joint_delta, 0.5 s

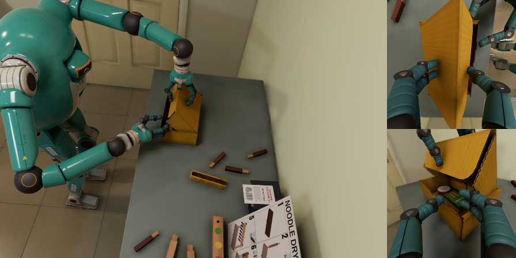R joints 21 55 -25 113 98 -15 44, 504 -151 943, 65 75 -14, 76 -65 2, 29, tips 0 -23 145, 12 23 147, -12 23 147. L joints 101 10 -51 42 75 -96 44, 569 -83 1009, 3 -13 -99, -99 9 -5, 54, tips 0 38 146, 12 -33 147, -12 -33 146. Torso joints 472. Base. Camera 580 -1001 1956, 4 63 -77, 99 5 10

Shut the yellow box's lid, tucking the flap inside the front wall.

R495489505490519487489501t500500500i500504500m500496499 L533459506376513495437485t500494499i500504500m500504500 T499
